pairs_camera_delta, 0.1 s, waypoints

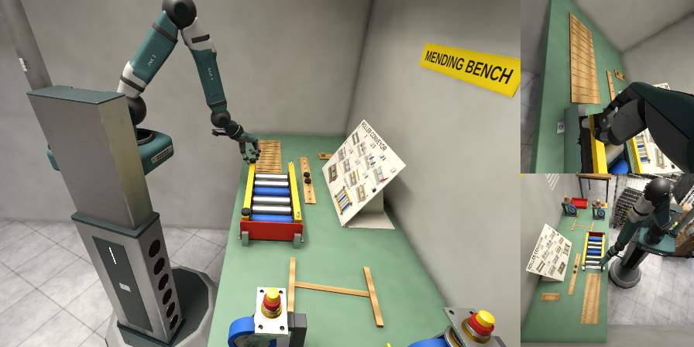R -33 -61 1132, 20 92 33, 74 -36 56, 18, tips 15 24 124, 15 71 125, 6 44 74. Base. Camera 654, 2 -86 -52

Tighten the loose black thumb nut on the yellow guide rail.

position x=+0 y=+0 z=-1 grip=-18 thumb thumb_x=+1 thumb_y=+14 thumb_z=-3 index index_x=+1 index_y=-14 index_z=-3 middle middle_x=+0 middle_y=+0 middle_z=-1 | base forward=+0 left=+0 turn_left=+0.0
